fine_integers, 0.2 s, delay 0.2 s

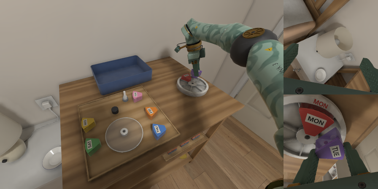R 591 -536 874, -30 -24 -92, 64 -77 -1, 45. L 399 459 1166, 70 29 -66, 65 -63 42, 110. Base. Head -25 43. Camera 213 -35 1223, 66 -31 -68, -42 -91 0
59130,-53586,87403,27831,10148,-5566,4492,39929,45943,116564,24614,13093,12592,11000,0,0,0,-4367,7491

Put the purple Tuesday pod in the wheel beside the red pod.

59310,-53618,86347,27705,10228,-5645,4280,39940,45951,116560,24608,13093,12599,11000,6,-4,-1,-4362,7490
